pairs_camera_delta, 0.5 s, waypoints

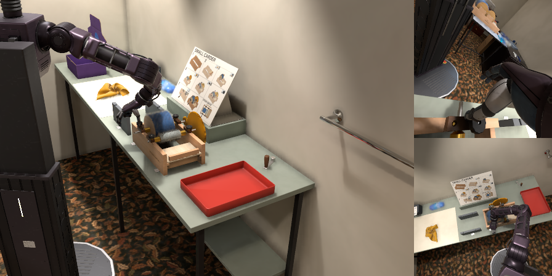R -348 -64 1886, -9 88 46, -99 -4 -12, 70, tips 15 -3 104, 20 79 105, 6 79 105, -8 34 55, -18 33 50. Base. Camera 963, 1 -88 -47

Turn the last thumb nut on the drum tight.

position x=+7 y=-14 z=+27 rotation rx=-0.1 ry=-0.5 rz=+0.3 grip=-6 thumb thumb_x=-6 thumb_y=+5 thumb_z=+1 index index_x=+0 index_y=+0 index_z=+0 middle middle_x=+0 middle_y=+1 middle_z=+0 ring ring_x=+0 ring_y=+0 ring_z=+0 little little_x=+0 little_y=+0 little_z=+0 | base forward=+0 left=+0 turn_left=+0.0
